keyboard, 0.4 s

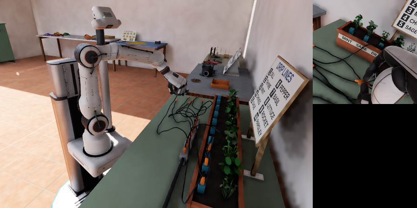R 162 476 1149, 8 98 20, 94 -1 -34, 0, tips 25 53 154, 26 79 156, 9 64 89, -14 61 79, -31 60 72. Base. Camera 1420, 1 43 90, 100 -3 0

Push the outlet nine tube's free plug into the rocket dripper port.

> d19 r34 s87 k13 q7 j3 thumb 0 2 -1 index 0 -3 -2
